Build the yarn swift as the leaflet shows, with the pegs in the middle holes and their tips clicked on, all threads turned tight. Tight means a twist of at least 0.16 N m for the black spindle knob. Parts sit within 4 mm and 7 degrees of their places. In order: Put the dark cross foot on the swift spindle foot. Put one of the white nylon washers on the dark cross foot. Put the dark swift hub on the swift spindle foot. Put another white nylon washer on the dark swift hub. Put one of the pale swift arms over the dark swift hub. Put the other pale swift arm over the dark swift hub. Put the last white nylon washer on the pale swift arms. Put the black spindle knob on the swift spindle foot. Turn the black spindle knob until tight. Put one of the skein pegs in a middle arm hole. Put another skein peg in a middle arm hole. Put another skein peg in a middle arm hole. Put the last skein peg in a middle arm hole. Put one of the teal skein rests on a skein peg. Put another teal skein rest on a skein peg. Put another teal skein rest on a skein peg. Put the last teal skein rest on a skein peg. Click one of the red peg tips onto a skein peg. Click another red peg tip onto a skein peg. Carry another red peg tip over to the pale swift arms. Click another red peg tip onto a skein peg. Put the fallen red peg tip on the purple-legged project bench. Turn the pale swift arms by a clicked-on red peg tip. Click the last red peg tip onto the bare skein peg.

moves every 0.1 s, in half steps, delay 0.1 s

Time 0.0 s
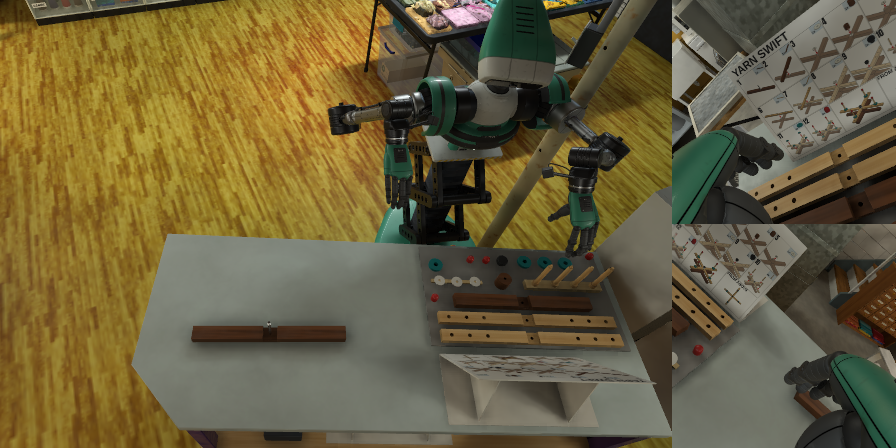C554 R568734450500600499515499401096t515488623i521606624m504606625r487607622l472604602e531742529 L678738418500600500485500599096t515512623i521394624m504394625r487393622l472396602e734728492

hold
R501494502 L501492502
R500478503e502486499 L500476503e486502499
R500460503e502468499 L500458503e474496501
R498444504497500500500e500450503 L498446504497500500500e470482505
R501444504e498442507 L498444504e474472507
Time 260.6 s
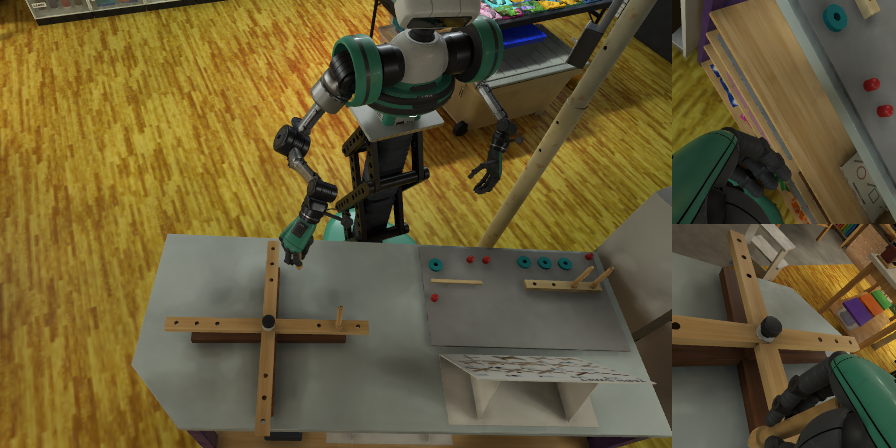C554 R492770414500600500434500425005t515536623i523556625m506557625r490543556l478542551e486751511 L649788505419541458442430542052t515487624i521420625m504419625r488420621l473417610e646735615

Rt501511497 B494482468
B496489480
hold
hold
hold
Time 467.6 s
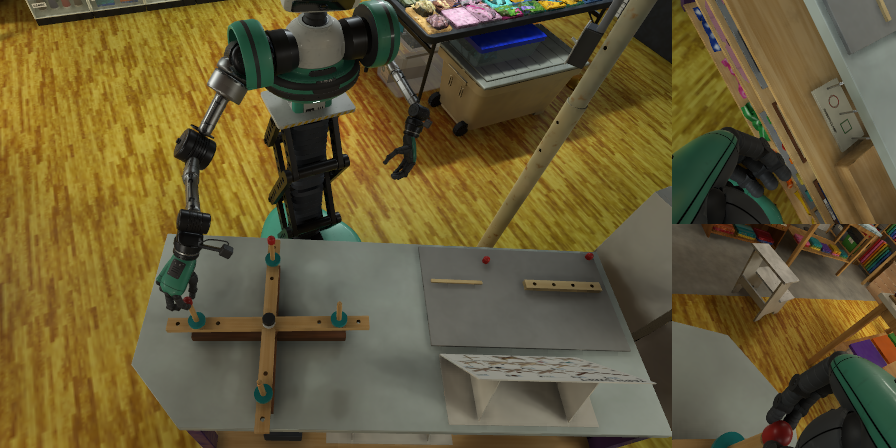C554 R431762373505600496454499411013t515532624i523558626m506562625r490543556l478542551e422734478 L579788520423541452440430537052t515487624i521420625m504419625r488420621l473417610e567735630

R493514501
hold
Rt502520493m500489495
hold
hold
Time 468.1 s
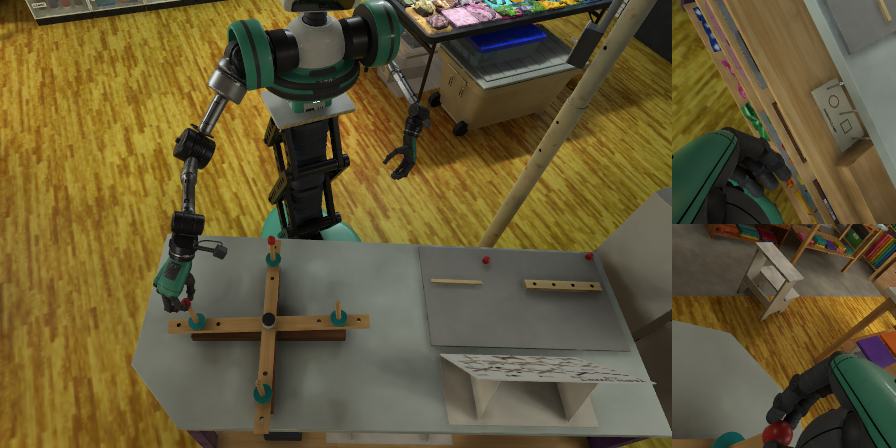C554 R430764373507600496454500411013t515532624i523558626m506562625r490543556l478542551e422734478 L579788520423541452440430537052t515487624i521420625m504419625r488420621l473417610e567735630

R499508498502500499500t503522492i498488495m500488494
R497512497502500496500i498487495
R496516495503500495500t503523492
R495518494503500495500
R496518495
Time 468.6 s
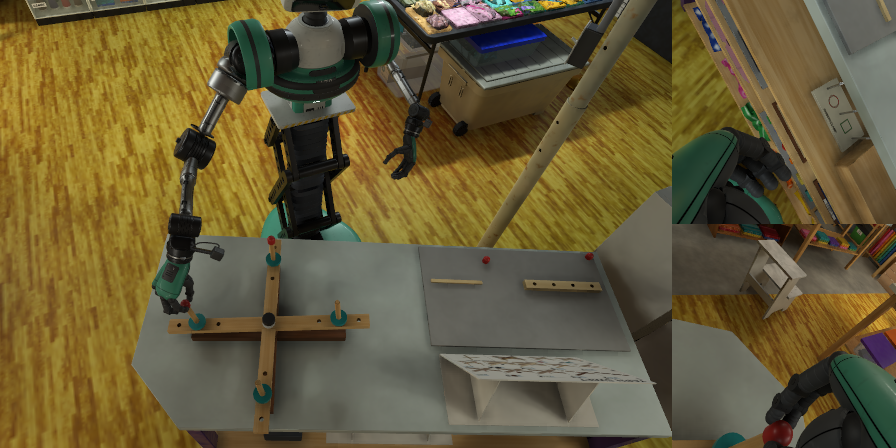C554 R429765372510599497454502411013t515532624i524557625m507562624r490543556l478542551e423734478 L579788520423541452440430537052t515487624i521420625m504419625r488420621l473417610e567735630

R497516497503500497500
hold
hold
hold
hold
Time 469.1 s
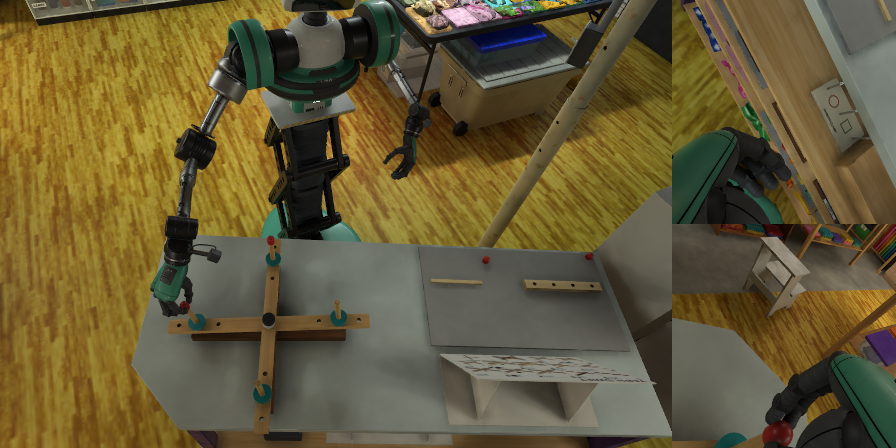C554 R429766371512599498454504411013t514532624i524557625m507562624r490543556l478542551e423734477 L579788520423541452440430537052t515487624i521420625m504419625r488420621l473417610e567735630

R500512500
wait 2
R503504500503500503500
R507494499502500506500
R513486499501498510500
R516478500501498513500
R518476500501500513500t504524491m499489495
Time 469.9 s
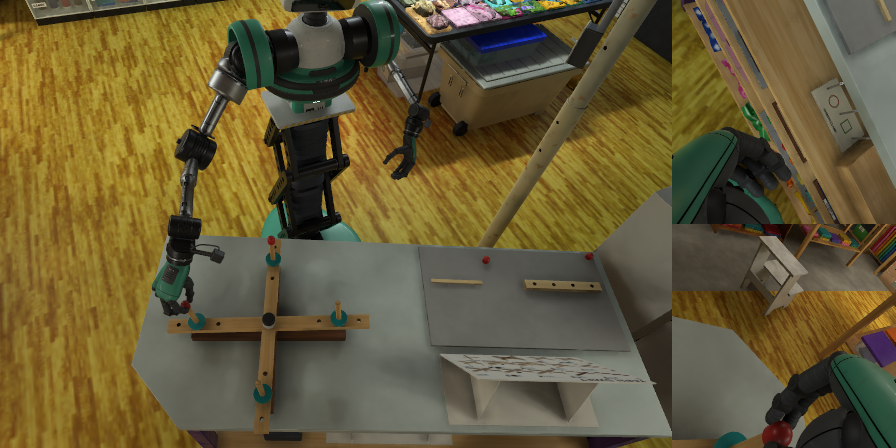C554 R431764371507600499454502411013t514532624i524557625m507562624r490543556l478542551e424733476 L579788520423541452439430537052t515487624i521420625m504419625r488420621l473417610e567735630

R517480501502500511500
R511490509502498509500
R503494519501496504500
R499500535500494500500
R502500551502490499500
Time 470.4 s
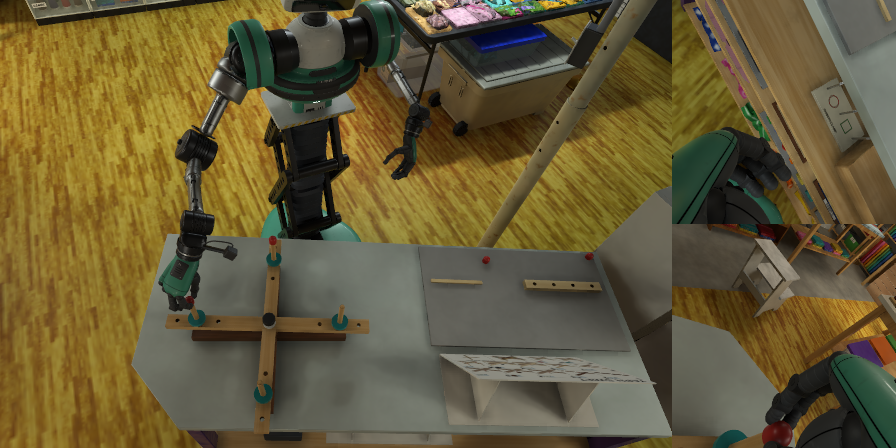C554 R433761373499600500455499411013t515532624i524557625m507562624r490543556l478542551e424733476 L579788520423541452440430537052t515487624i521420625m504419625r488420621l473417610e567735630

R510500569502488499500
R519500579502484499500
R530500588502482499500
R540500590502480499500
R554500591503480500500e472514559
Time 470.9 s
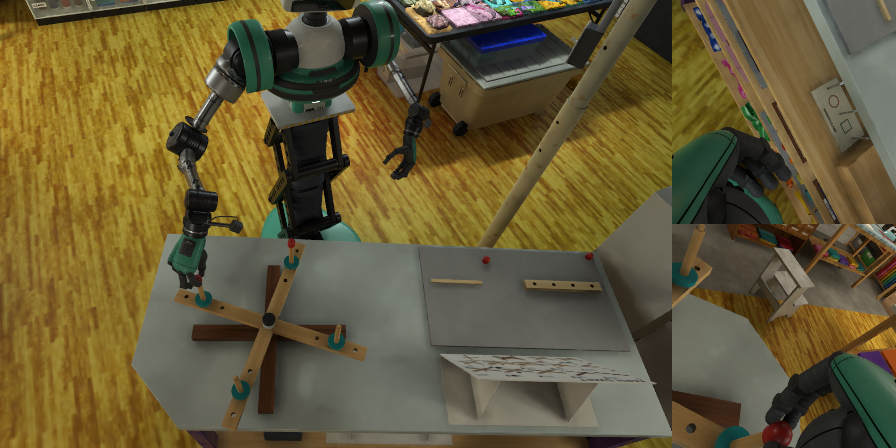C554 R437761393500600499467499406013t515532624i524557625m507562624r490543556l478542551e412739493 L579788520423541452440430537052t515487624i521420625m504419625r488420621l473417610e567735630

R567502588503478500500e480512550
R580500582503478500500e490512538
R587502572502478499500e501514526
R594500558502480499500
R595502547502480499500
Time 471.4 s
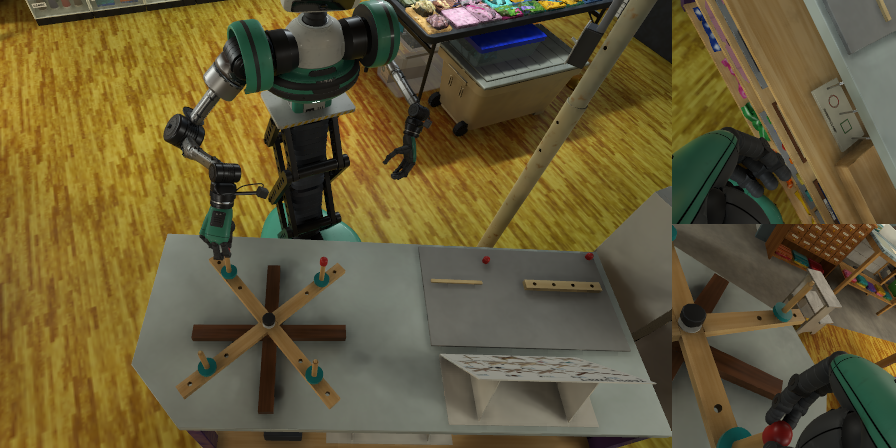C554 R455761414500600499485499401013t515532624i524557625m507562624r490543556l478542551e410742502 L579788520423541452439430537052t515487624i521420625m504419625r488420621l473417610e567735630

R592500531502482499500
R584500520502482499500
R573500510500484500500
R561500505500488500500
R544500501500492500500
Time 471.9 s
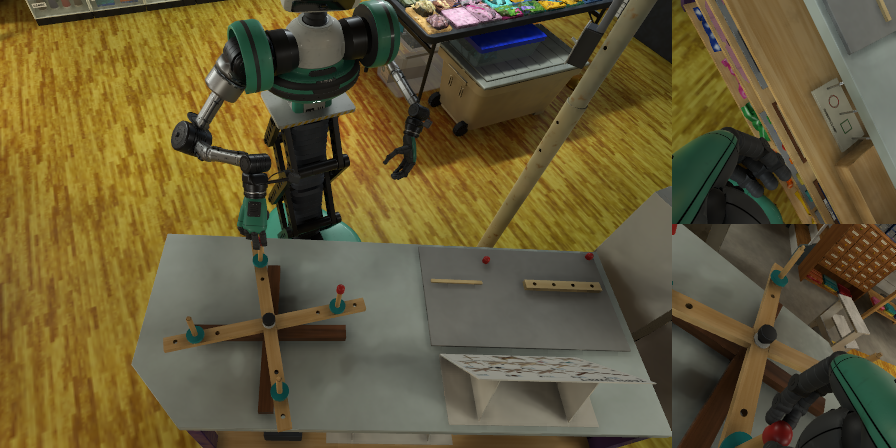C554 R476761421499600500500500400013t515532624i524557625m507562624r490543556l478542551e417745497 L579788520423541452439430537052t515487624i521420625m504419625r488420621l473417610e567735630

R528500499500494497500
R513500499
hold
R500498500500500500500
hold
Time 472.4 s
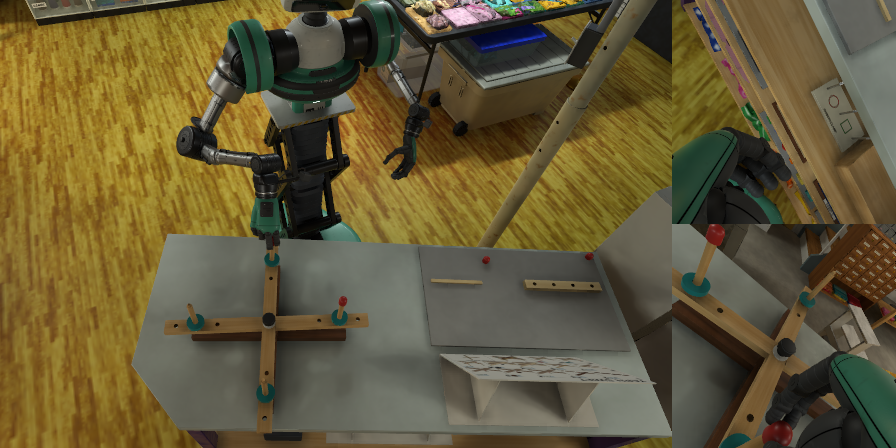C554 R482761421500600500504500400013t515532624i524557625m507562624r490543556l478542551e419746495 L579788520423541452439430537052t515487624i521420625m504419625r488420621l473417610e567735630

R500500500
hold
Rt505524491m499489496
hold
R500508506494500500500
R499516511490500501500
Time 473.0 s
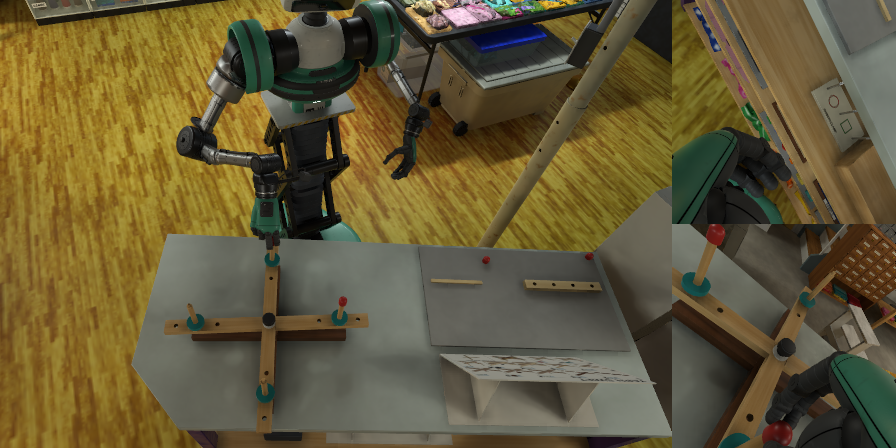C554 R482761421500600500504500400013t515532624i524558625m506562625r490543556l478542551e418746496 L579788520423541452439430537052t515487624i521420625m504419625r488420621l473417610e567735630

R499524517487500501500
R499526517487500501500
R498526513490500498500
R495522507494500500500
R493518504
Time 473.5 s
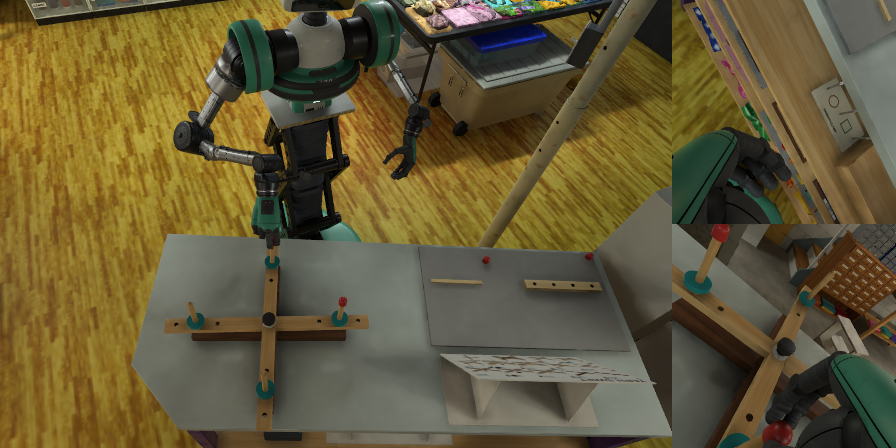C554 R481766424501599489504489401013t516532624i524558625m506562625r490543556l478542551e414747503 L579788520423541452440430537052t515487624i521420625m504419625r488420621l473417610e567735630

R493518504
R494512500
R497504497504500499500
R499492490508500501500
R499484487511500501500
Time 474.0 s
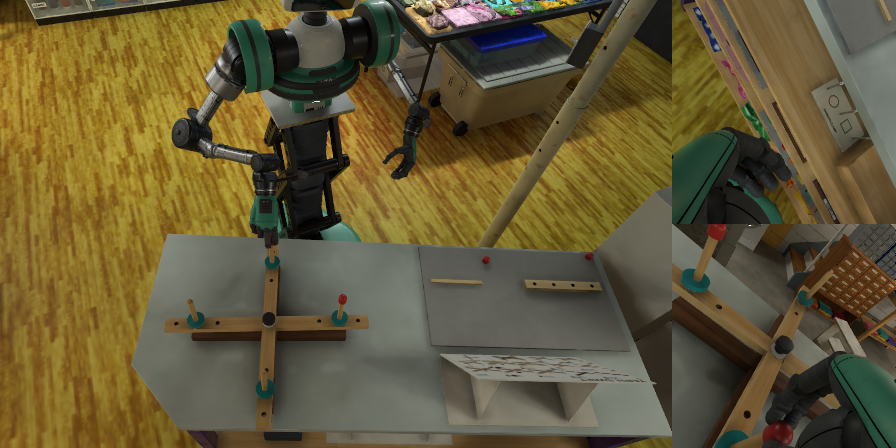C554 R480766425501599489504489401012t516532624i524557625m506561624r490543556l478542551e414746503 L579788520423541452440430537052t515487624i521420625m504419625r488420621l473417610e567735630

R501478483514500501500
R501474483513500499500t502524491
R501482489508500501500
R499492496
hold
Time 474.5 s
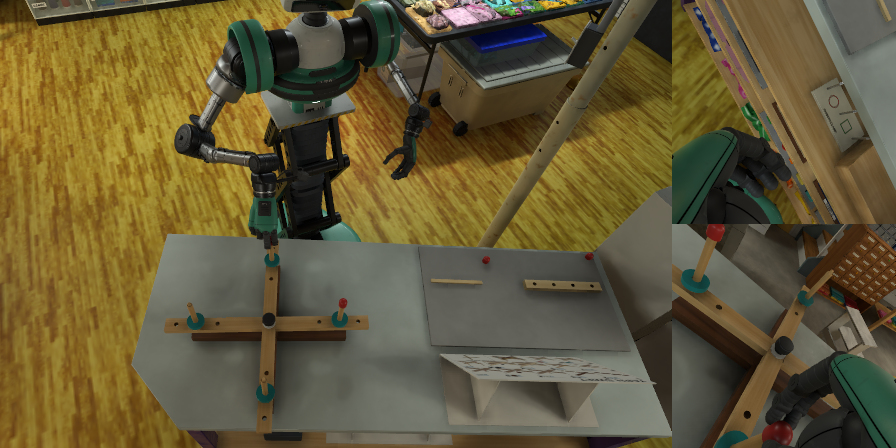C554 R480762422500600498504498400013t516532624i524557625m506562625r490543556l478542551e417746497 L579788520423541452439430537052t515487624i521420625m504419625r488420621l473417610e567735630

hold
R498498501t501521493i497490496m500491496
Rt501509498i499496499m500496499
R500498500t500499500i500501500m500501500
hold
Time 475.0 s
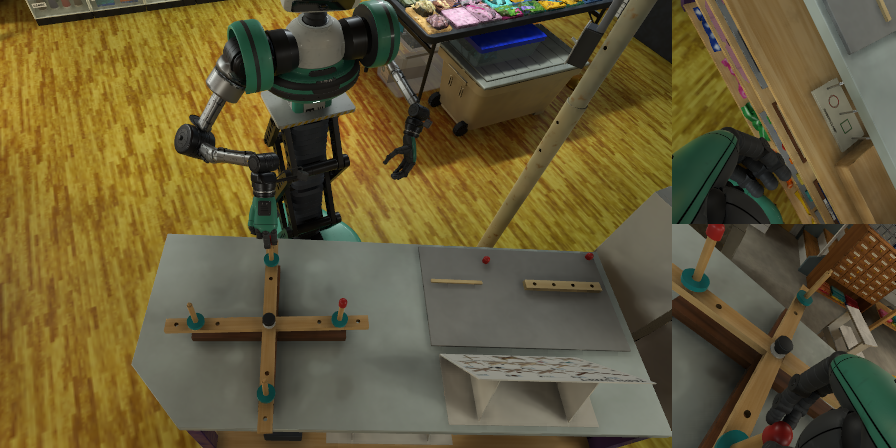C554 R480761422500600499504499400014t516531625i524558625m506562625r490543556l478542551e417745497 L579788520423541452440430537052t515487624i521420625m504419625r488420621l473417610e567735630

Rt500499500i500502500m500502500
R500498500t500499500i500502500m500502500
R500492500t500496500i500505500m500504500r500500501e496494495
R500488500t500494500i500510500m500507500r500499502l500499501e496494493
R500486500t500495500i500508500m500505500r500498506l501498505
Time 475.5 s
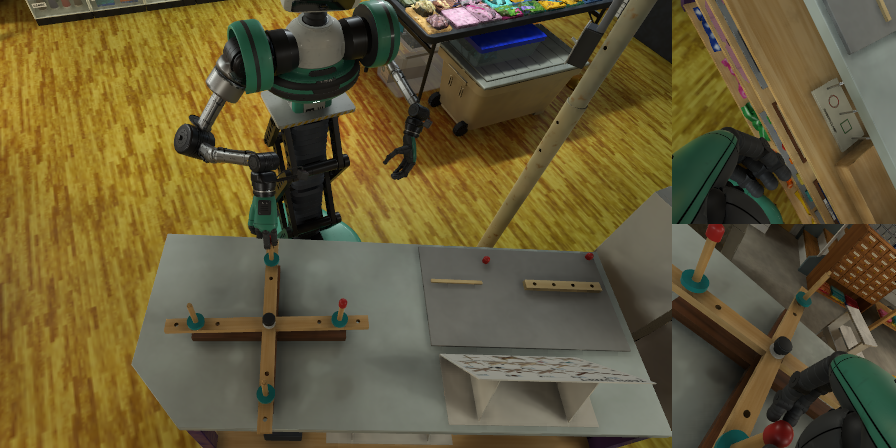C554 R480760422500600499504499400024t516527625i524564625m506567625r490542556l478541551e417745496 L579788520423541452439430537052t515487624i521420625m504419625r488420621l473417610e567735630

R500488500m500502500r500499504l500499504
R500490500r500499506l500499503
Rr500499505l501498503
Rr500499505
Rr500500502l501499503
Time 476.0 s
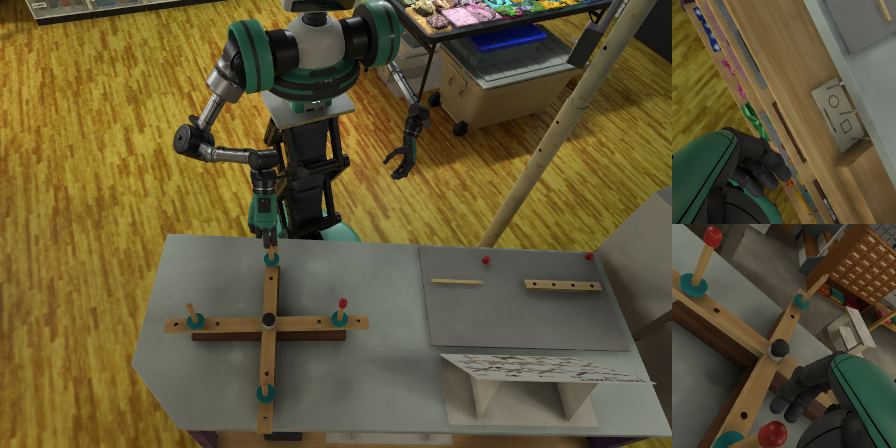C554 R480758422500600499504499400031t515524625i524569626m506569625r490540564l478539557e417744495 L579788520423541452440430537052t515487624i521420625m504419625r488420621l473417610e567735630

R500498500t500498500i500503500m500502500r500500501
R500494500m500503500
R503486497l500501501
R509472486500504500500t500499500
R523468472500508500500
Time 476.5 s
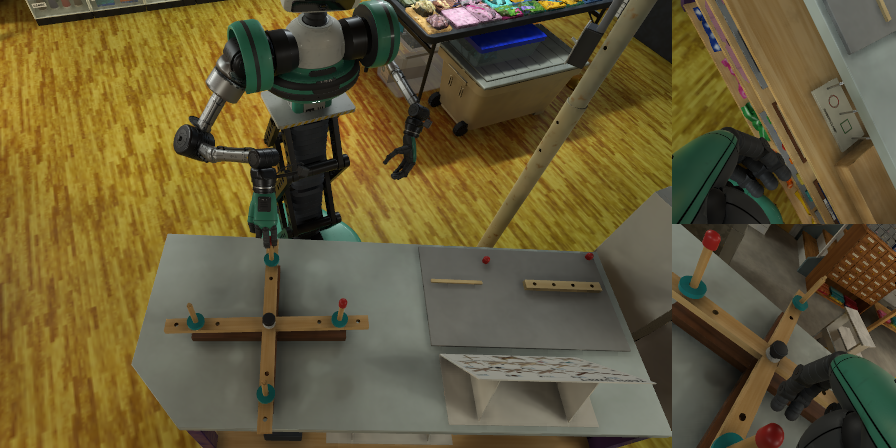C554 R481755421500600499503499400035t515522625i524572626m506572625r490540566l479539559e418744493 L579788520423541452439430537052t515487624i521420625m504419625r488420621l473417610e567735630

R543496443500514500500
R563538420502518499500
R566574418502518499500
R557592429500516500500
R535608456498510501500
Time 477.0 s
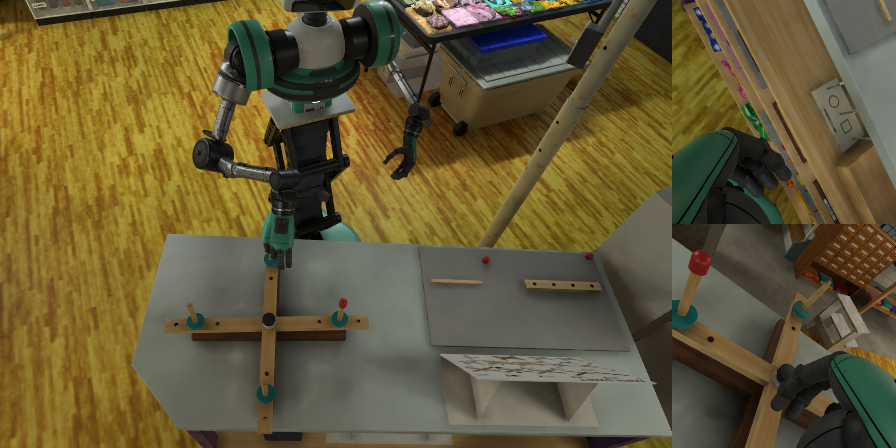C554 R494766404500600501489501401035t515522625i524572626m506572625r490540566l479539559e436746482 L579788520423541452439430537052t515487624i521420625m504419625r488420621l473417610e567735630

R518614479497506500500
R505598496
R500566500
R498534501
hold
